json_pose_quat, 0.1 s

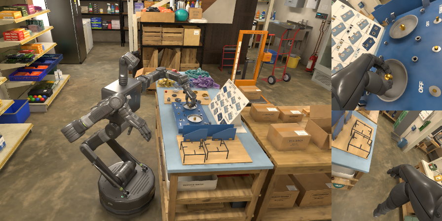R 390 -401 243, 0 0 -100, 99 17 0, 96, tips 15 -12 123, 21 106 124, 4 106 125, -13 107 122, -28 104 102. L 421 361 71, -1 1 -100, -95 31 1, 14, tips 15 -34 123, 24 -63 125, 5 -63 124, -10 -42 56, -22 -41 51. Base. Camera 919 -1264 962, -35 80 -49, 91 42 3
{"right": {"position": [0.390, -0.401, 0.243], "rotation": [0.000, -0.645, -0.764, -0.001], "gripper": 0.096, "thumb": [0.015, -0.012, 0.123], "index": [0.021, 0.106, 0.124], "middle": [0.004, 0.106, 0.125], "ring": [-0.013, 0.107, 0.122], "little": [-0.028, 0.104, 0.102]}, "left": {"position": [0.421, 0.361, 0.071], "rotation": [0.002, 0.589, -0.808, -0.005], "gripper": 0.014, "thumb": [0.015, -0.034, 0.123], "index": [0.024, -0.063, 0.125], "middle": [0.005, -0.063, 0.124], "ring": [-0.010, -0.042, 0.056], "little": [-0.022, -0.041, 0.051]}, "base": [0.000, 0.000, 0.000]}

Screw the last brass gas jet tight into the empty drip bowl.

{"right": {"position": [0.391, -0.401, 0.243]}, "left": {"position": [0.422, 0.360, 0.071], "rotation": [-0.001, 0.752, -0.659, -0.001], "gripper": 0.018, "thumb": [0.015, -0.032, 0.124], "index": [0.024, -0.064, 0.126], "middle": [0.006, -0.064, 0.125], "ring": [-0.010, -0.040, 0.064], "little": [-0.021, -0.039, 0.058]}}
